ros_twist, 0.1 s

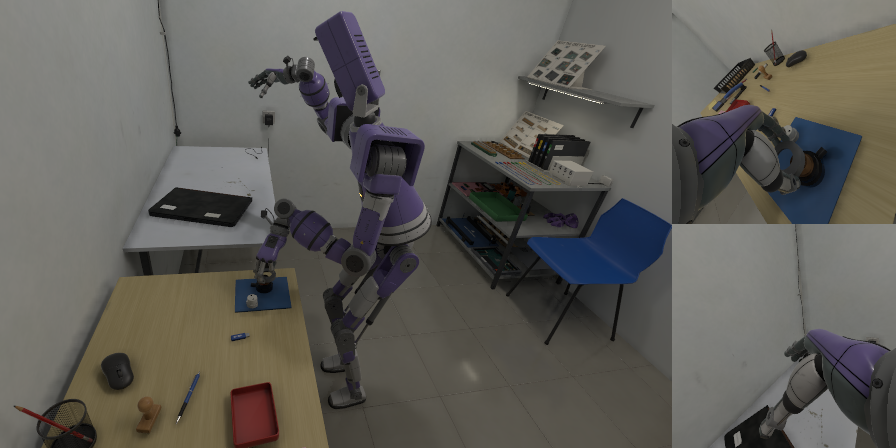R 391 -461 555, 74 8 -67, 31 -92 23, 96, tips 15 -12 123, 21 106 124, 4 106 125, -13 107 122. L 383 138 79, 0 1 -100, -53 -85 -1, 53, tips 14 -12 124, 24 -79 125, 7 -81 126, -10 -43 56. Base. Camera 432 1118 847, -23 -84 -50, -97 21 10

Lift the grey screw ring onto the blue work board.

right_twist: {linear: {x: 0.000, y: 0.000, z: 0.000}, angular: {x: 0.00, y: 0.00, z: 0.00}}
right_gripper: {position: 0.096}
right_thumb: {thumb_x: 0.000, thumb_y: 0.000, thumb_z: 0.000}
right_index: {index_x: 0.000, index_y: 0.000, index_z: 0.000}
right_middle: {middle_x: 0.000, middle_y: 0.000, middle_z: 0.000}
right_ring: {ring_x: 0.000, ring_y: 0.000, ring_z: 0.000}
left_twist: {linear: {x: -0.114, y: 0.154, z: -0.005}, angular: {x: -0.05, y: 0.01, z: -0.14}}
left_gripper: {position: 0.039}
left_thumb: {thumb_x: 0.000, thumb_y: 0.000, thumb_z: 0.000}
left_index: {index_x: 0.000, index_y: 0.000, index_z: 0.000}
left_middle: {middle_x: 0.000, middle_y: 0.000, middle_z: 0.000}
left_ring: {ring_x: 0.000, ring_y: 0.006, ring_z: 0.045}
cmd_vel: {linear: {x: 0.000, y: 0.000}, angular: {z: 0.00}}
